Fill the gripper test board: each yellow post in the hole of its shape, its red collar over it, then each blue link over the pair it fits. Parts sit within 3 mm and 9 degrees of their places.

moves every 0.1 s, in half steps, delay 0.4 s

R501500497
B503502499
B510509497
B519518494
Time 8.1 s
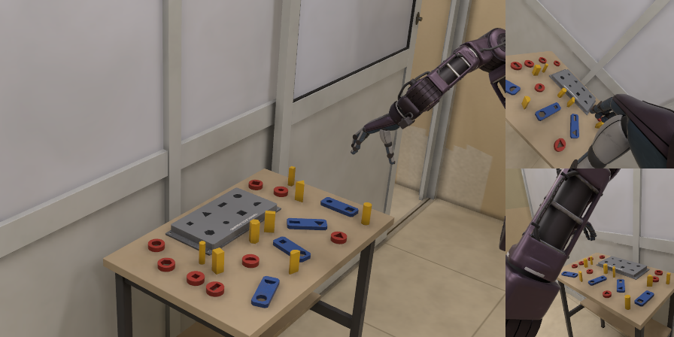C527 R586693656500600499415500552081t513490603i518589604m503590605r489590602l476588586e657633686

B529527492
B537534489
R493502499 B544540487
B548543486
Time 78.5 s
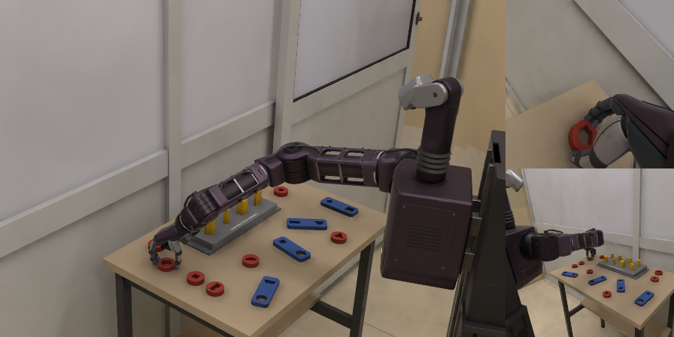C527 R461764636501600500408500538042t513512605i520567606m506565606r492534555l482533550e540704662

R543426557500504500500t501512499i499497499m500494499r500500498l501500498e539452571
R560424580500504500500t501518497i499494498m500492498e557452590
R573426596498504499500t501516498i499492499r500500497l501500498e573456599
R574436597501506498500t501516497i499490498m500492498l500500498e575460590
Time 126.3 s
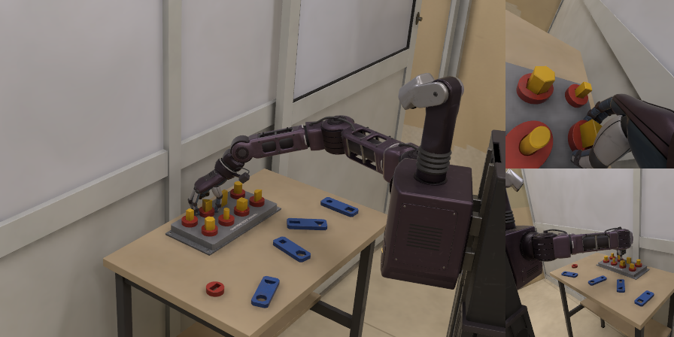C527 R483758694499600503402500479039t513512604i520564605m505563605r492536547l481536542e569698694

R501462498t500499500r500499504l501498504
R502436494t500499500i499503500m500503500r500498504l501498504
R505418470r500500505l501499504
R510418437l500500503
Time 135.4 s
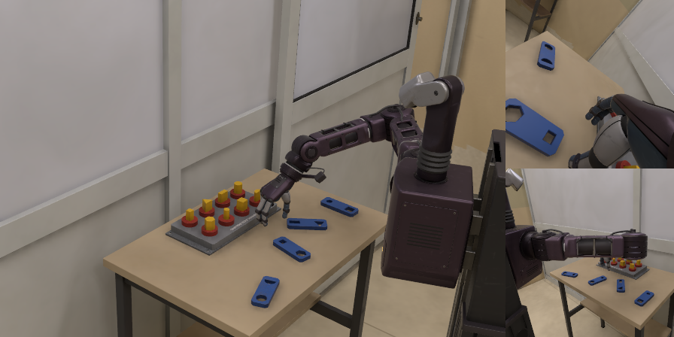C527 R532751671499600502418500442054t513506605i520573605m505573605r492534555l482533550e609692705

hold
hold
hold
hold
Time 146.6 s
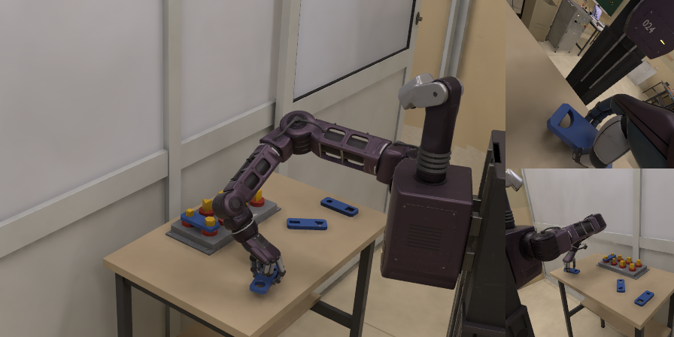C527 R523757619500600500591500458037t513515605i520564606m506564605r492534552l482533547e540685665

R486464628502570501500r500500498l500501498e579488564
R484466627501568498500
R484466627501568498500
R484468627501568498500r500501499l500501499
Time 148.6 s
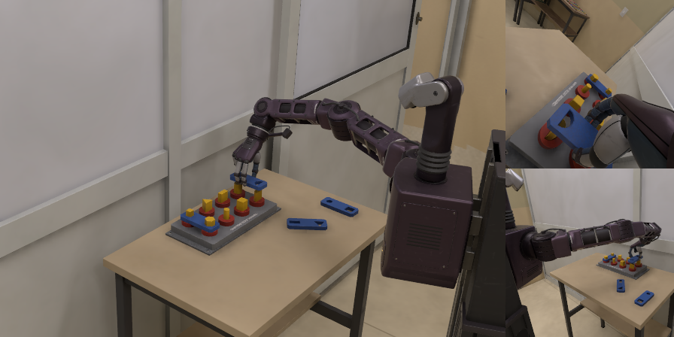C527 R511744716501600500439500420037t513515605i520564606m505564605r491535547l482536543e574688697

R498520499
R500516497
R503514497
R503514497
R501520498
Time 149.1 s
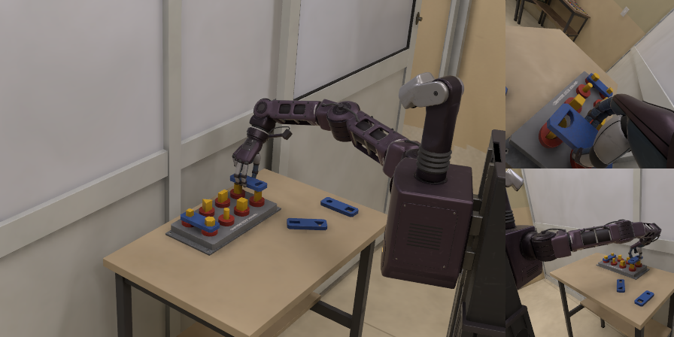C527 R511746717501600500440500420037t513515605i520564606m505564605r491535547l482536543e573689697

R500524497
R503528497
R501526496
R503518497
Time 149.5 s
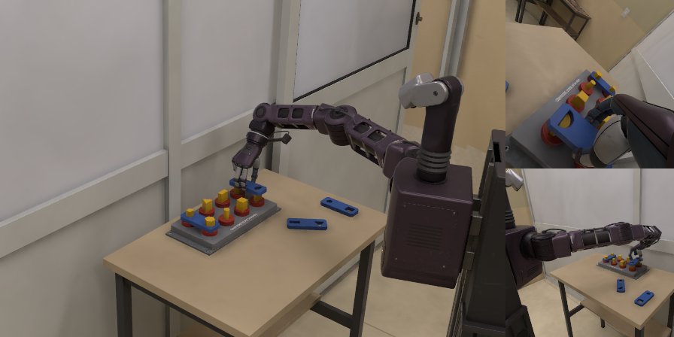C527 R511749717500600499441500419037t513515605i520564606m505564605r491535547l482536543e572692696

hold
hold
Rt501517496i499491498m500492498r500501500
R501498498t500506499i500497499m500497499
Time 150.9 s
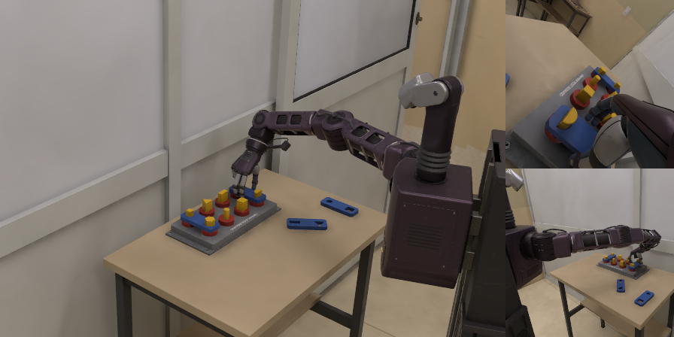C527 R511753717500600499441500419051t513508605i520571605m505571605r491534549l481534544e571694695

R618532436500450500500r500500501
R618544436500450500500
R608548441498454499500
R603552444498458499500
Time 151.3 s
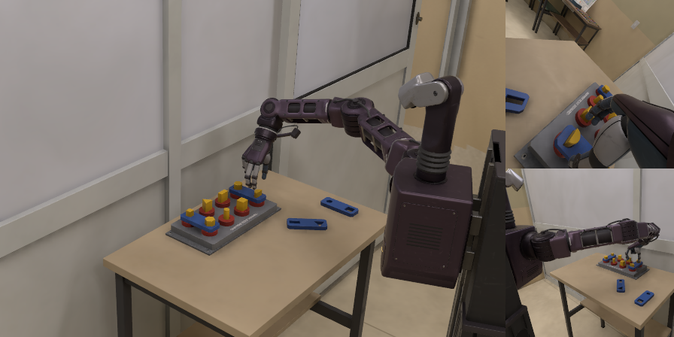C527 R521743711500600500453500412053t513506605i520572605m505572605r491534554l482532548e585687701

R581548457498466499500
R557540468498474499500
R531524482
R514510491498494499500
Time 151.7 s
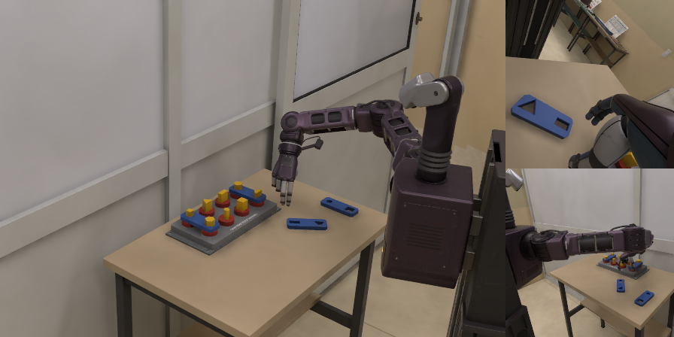C527 R542750700500600501482501402054t513506605i520572605m505572605r491534555l482532550e604689705

hold
hold
hold
hold
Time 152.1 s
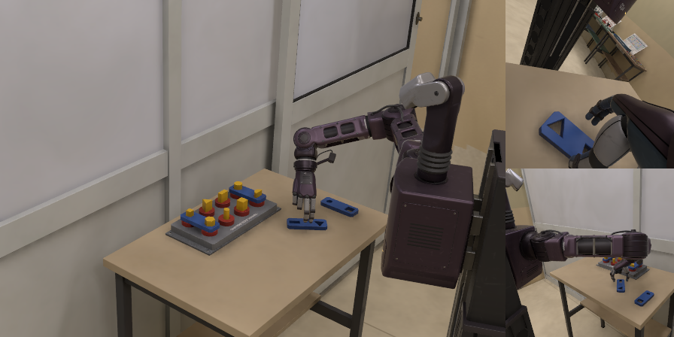C527 R554758693500600500500500400054t513506605i520572605m505572605r491534555l482532550e611692705

hold
R497500497
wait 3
R499510502
R497522503t500501500
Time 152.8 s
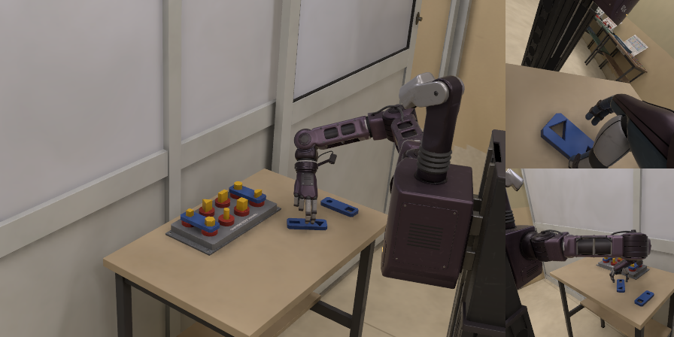C527 R554758693500600500501500400054t513506605i520572605m505572605r491534555l482532550e611692705

R496532502t500505500i500498500m500497500
R498530499t500504500i500496500m500495500
R498522499t500504500i500495500m500495500
R501514498t500504500i500495500m500495500
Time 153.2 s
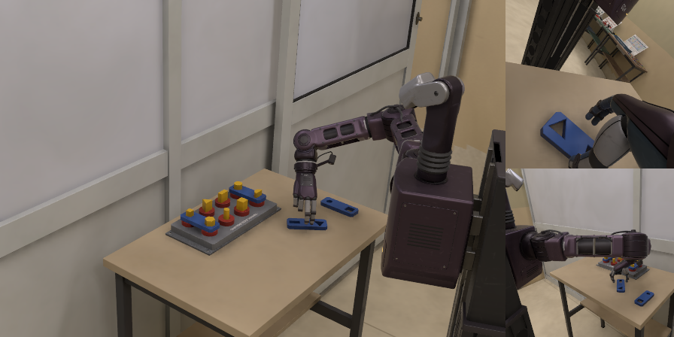C527 R554759694500600500500500400054t513506605i520572605m505572605r491534555l482532550e611692705

Rt500504500i500495500m500495500
Rt500504500i500495500m500495500
Rt500499500i500495500m501500500
Rt500501500i500499500m500499500
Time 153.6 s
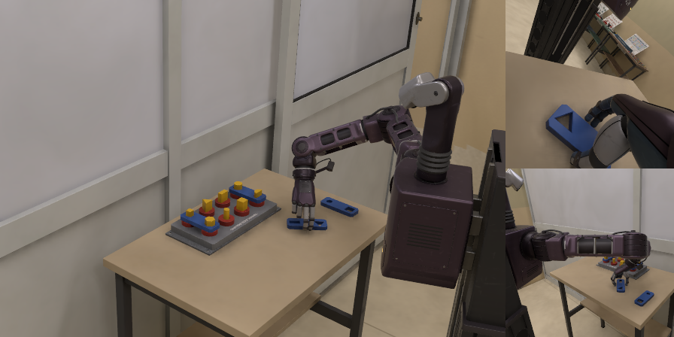C527 R553764694500600500500500400045t513510605i520568605m505567605r491534555l482532550e608693705

Rt500510499i500497500m500496499r500500499
R498486499500502500500t501519497i499493499m500491498r500500498l500500498
R493462499500506500500t502523495i499490498m500490497r500500497
R482442500502518501500t502521495l501500498
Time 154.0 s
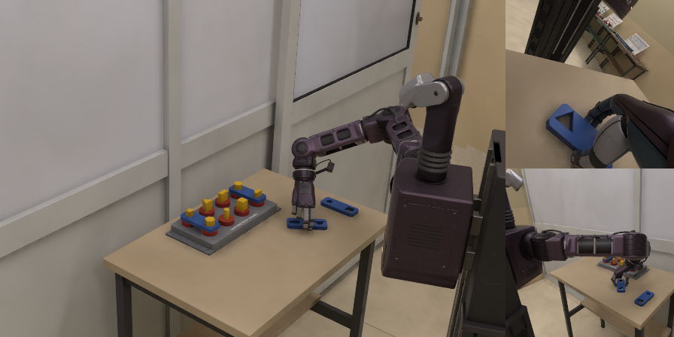C527 R553765694500600500501500400040t513511605i520564606m506565605r491534555l482532550e608693705

R465436501500534500500t502522495i499488498m499487497r500500498l501501498
R449440503500550500500r500500498
R438444504500558500500r500500498l500500498
R437444505500562500500
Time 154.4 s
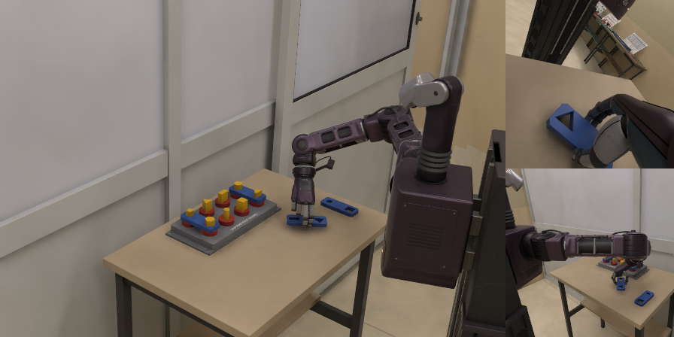C527 R552761694500600500498500400037t513514605i520564606m506564605r492534553l482532548e609693705

R438444504500562500500m500488496r500500498l500500498
R435452504500564500500
R435468504500564500500
R432482504502566501500t501522494r500501499l500501499
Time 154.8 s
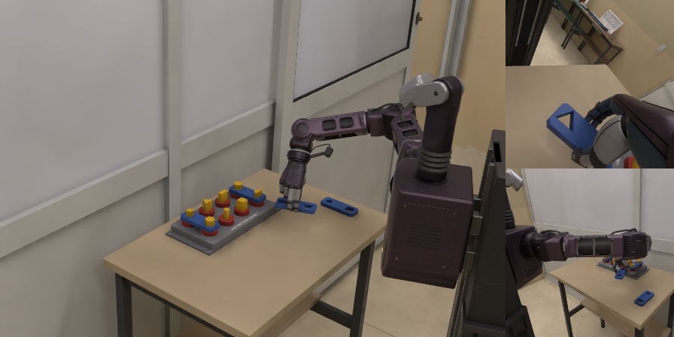C527 R543750695500600500467500406037t513514605i520563606m505563606r492533551l482533546e610691705

R432492504502566501500
R432498504502568501500
R431500506499568502500
R432500504499568502500t501522495r500501499l500501499
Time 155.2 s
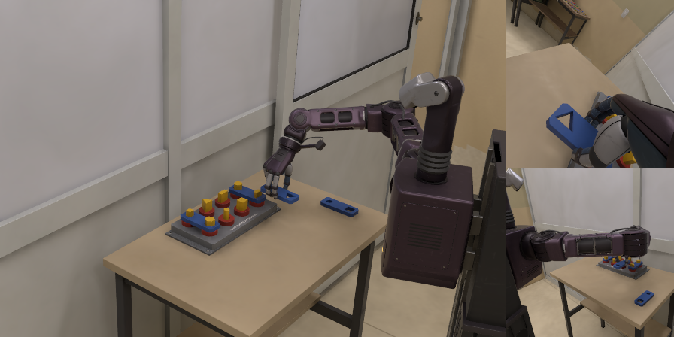C527 R531742696501600500432500427037t513514605i520563606m505563606r492533549l482533544e609690705

R431500506502568501500e453470493
R432500504503568500500e448464492
R431498506502568501500e441464488
R432500504502568501500r500501499
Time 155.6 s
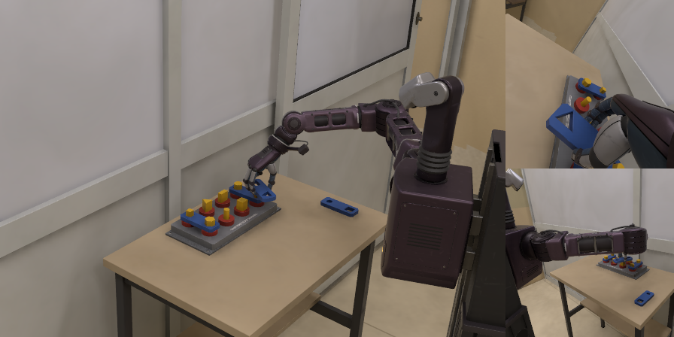C527 R518741698500600499408500462037t513514604i520563606m506563605r492534548l482534543e605689705

R432500507502568501500
R434500506503566500500
R437504505503564500500
R444508504503556500500
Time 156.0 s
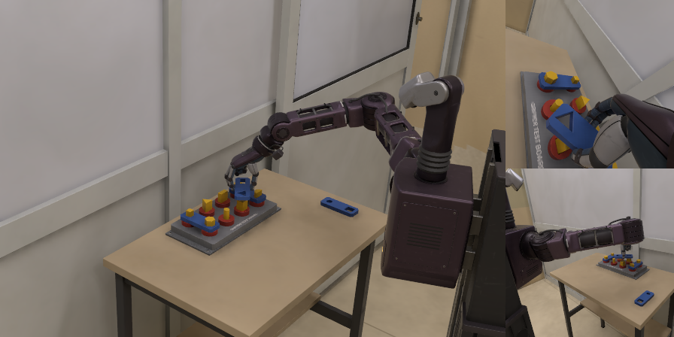C527 R505742699500600499400500505037t513514604i520563606m506563605r492535547l482535543e595684704

R458516503502544501500
R473514503502530501500
R489510501
R498502499
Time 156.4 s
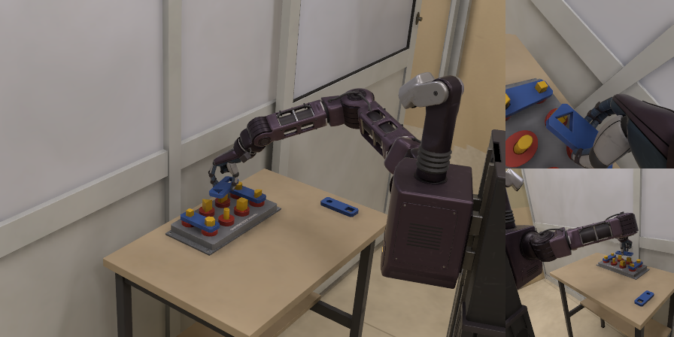C527 R493742701500600499411500545037t513514604i520563606m506563605r492536547l482535542e581681699

hold
hold
hold
hold
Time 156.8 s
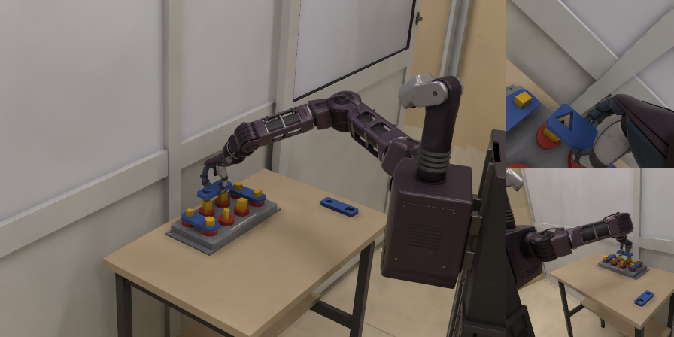C527 R488744701499600499420500560037t513514604i520563606m506563605r492536547l482535542e572681696

R504498498
hold
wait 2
R500506497
R501514496500500503500
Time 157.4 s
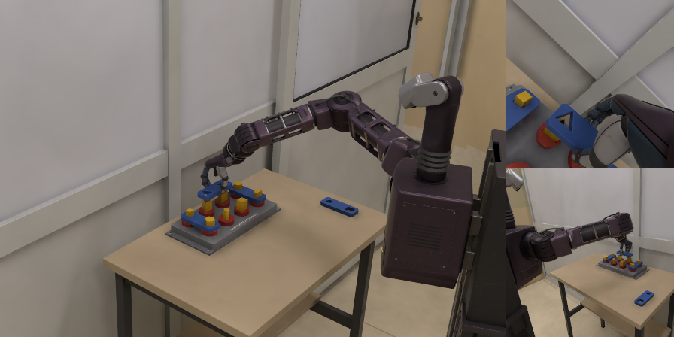C527 R488744701499600499419500559037t513514604i520563606m506563605r492536547l482535542e572681696

R501518496
R503514497
R501512498
R501514498
R501520498e494504498
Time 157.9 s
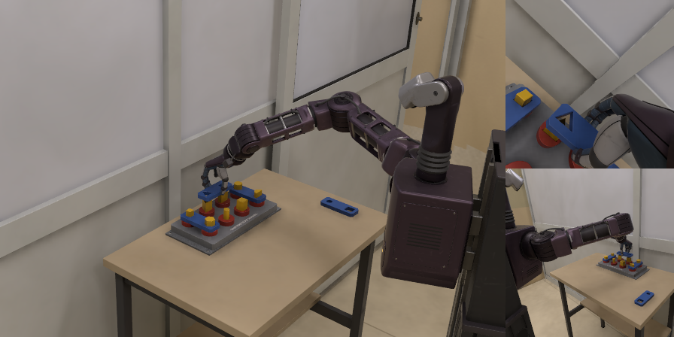C527 R488746701499600500419499559037t513514604i520563606m506563605r492536547l482535542e572682696

R501526498
R501528498
R501526496
R501516496
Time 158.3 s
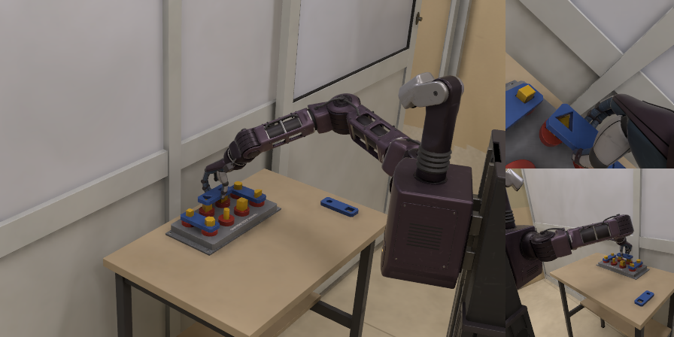C527 R488749701498600499419499559037t513514604i520563606m506563605r492536547l482535542e572684696

hold
R501500498
hold
hold
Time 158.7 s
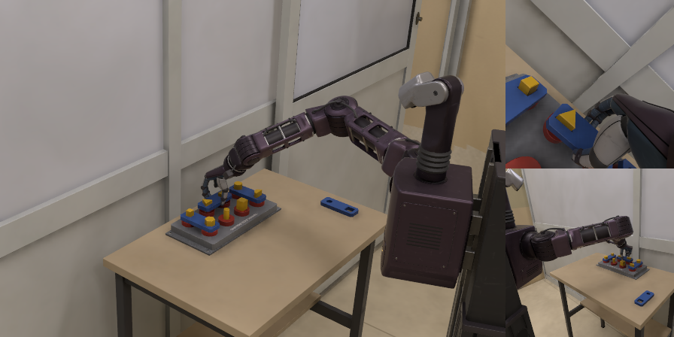C527 R488754701498600499419499559037t513514604i520563606m506563605r492536547l482535542e571685695

R501498498t500511499i499494499m500494499
Rt500501500i500500501m500499500
R501496498t500498500i500502500m500502500
Rt500497500i500504500m500504500
R501496498t500494500i500508499m500508500r500500501l500500501
R501490498r500497503l500498504
R501468498t500498500i500503500m500504500r500498505l500499503
R500444497r500499503l501499505
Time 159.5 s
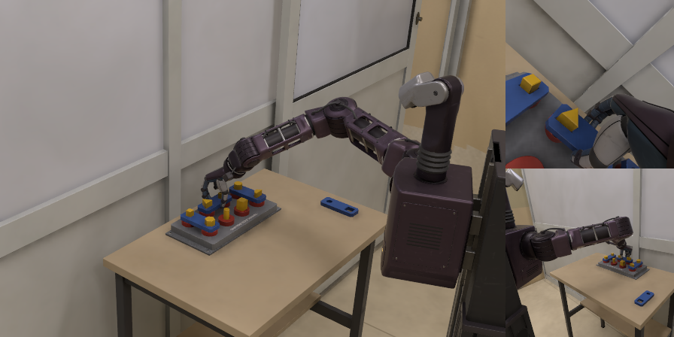C527 R488755701498600499420499559040t513511605i520564606m506564606r492536547l482535542e571686695

R501418496t500501500m500499500r500500502
R503406497r500501503l501499503e514458502
R503412497
R501428498r500500503l500500501
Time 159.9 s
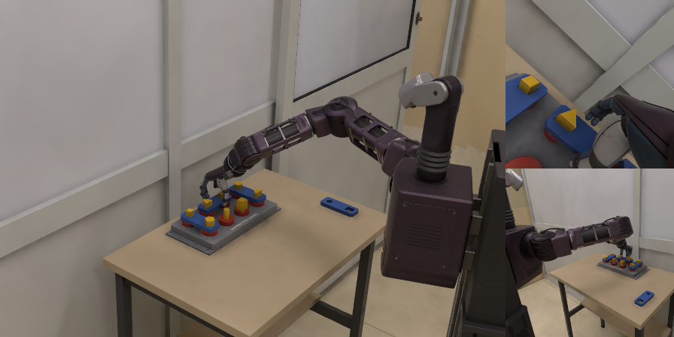C527 R488753701498600500420499559052t513506605i520571605m506571606r492534550l482534545e571685696

R500458497l500500501
hold
hold
hold
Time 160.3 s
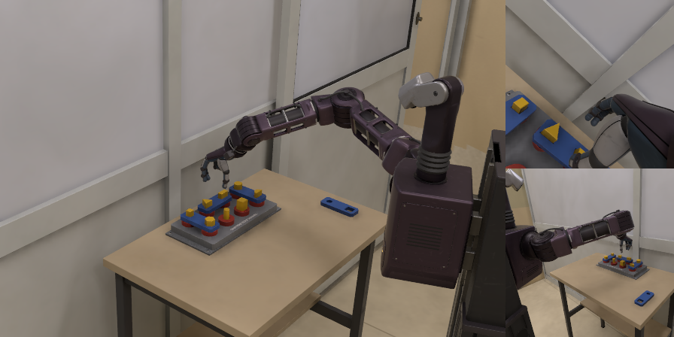C527 R488737701498600499420499559051t513507605i520571606m506570606r492534553l482533549e574678696

R503500497
R506504490497498497500
R513514479492494493500
R523528464484490488500e509518508
R534538450475484483500e514530512
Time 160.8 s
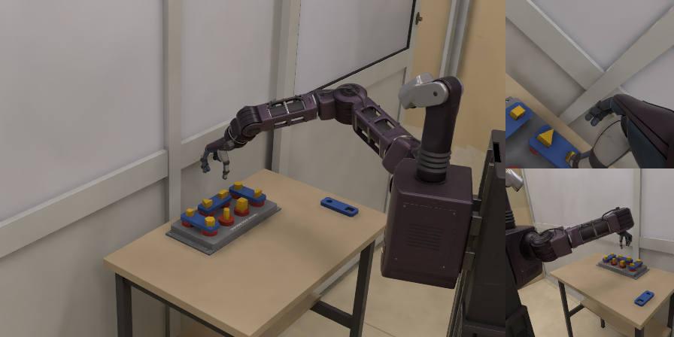C527 R488732701498600499419499559051t513507605i520571606m506570606r492534555l482533550e575676696

R546542436466478481500e521538516
R556540424458472479500e525544517
R568534413451464480500e534546519
R576520404444458482500e541552520
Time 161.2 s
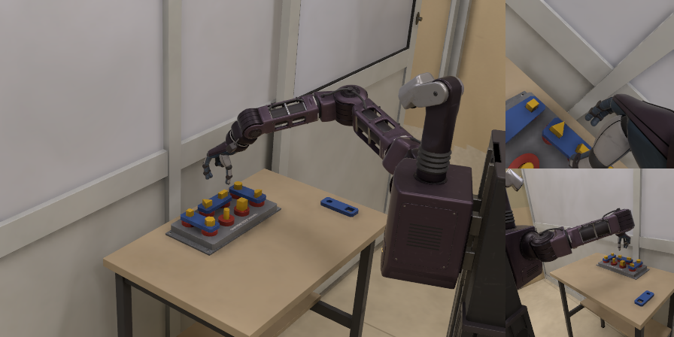C527 R491736697503600493417507556051t513507605i520571606m506570606r492534555l482533550e575677696

R587502404438454488500
R596492427437470493500
R604500482445510489500
R610514535459554480500
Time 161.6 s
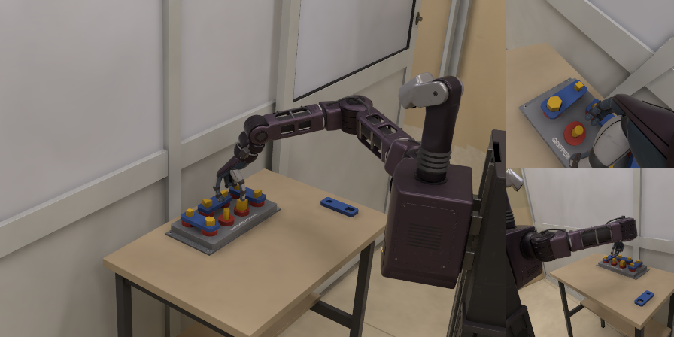C527 R502743682519593469411530534051t513507605i520571606m506570606r492534555l482533550e580685699

R616518570473584471500
R622514583485594466500e648500502
R623506584495594461500e642490489
R623500581503590460500
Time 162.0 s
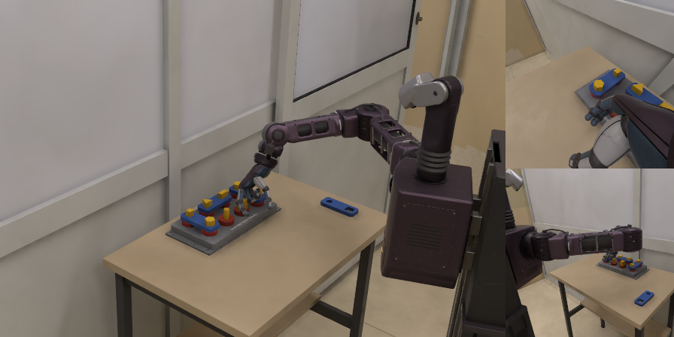C527 R520743671528575440411543512051t513507605i520571606m506570606r492534555l482533550e592692703

R618488577512586460500
R611474571520582459500
R599460560526576461500e556378467
R582454549532568464500e507292458
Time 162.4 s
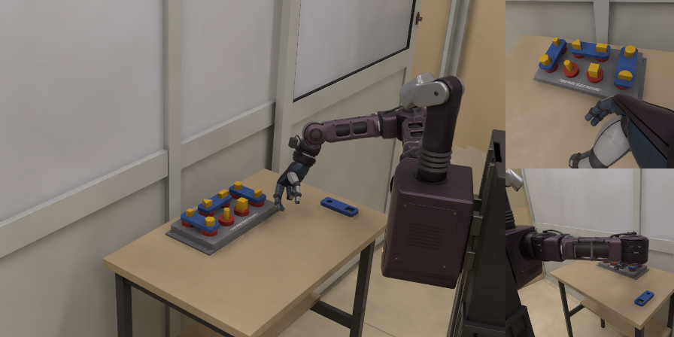C527 R541745686501565424442562552051t513507605i520571606m506570606r492534555l482533550e619692704

R574454546537566461500e473268455
R573450553548570449500e443276455
R566460558556568443500e415312463
R555470559557562444500e402358472
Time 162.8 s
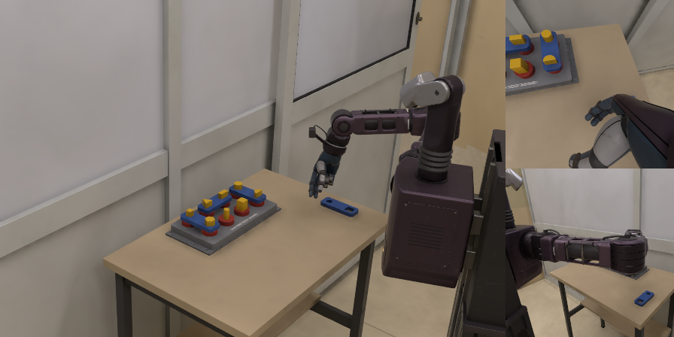C527 R560742698482573434487564575051t513507605i520571606m506570606r492534555l482533550e637689699

R540480554551550454500e411414483
R530486545542536470500e438458491
R525486538535526478500e453474493
R517486526530520484500e459482496
